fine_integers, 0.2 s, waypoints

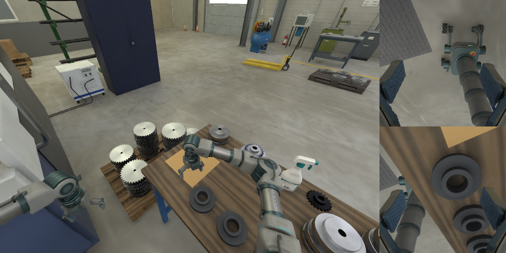R 492 -236 187, 0 0 -100, 0 -100 0, 96. L 467 226 228, 0 0 -100, 0 -100 0, 96. Base. Head -24 39. Camera 69 -42 888, 71 -31 -64, -40 -91 0
49154,-23594,18731,-31380,17,43,9600,46684,22576,22774,31414,-46,-16,9599,0,0,0,-4157,6832

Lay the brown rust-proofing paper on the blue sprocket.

49072,-23369,18825,-31395,18,2,9600,46600,22813,22757,31411,-40,-17,9600,2477,-3766,838,-4155,6832
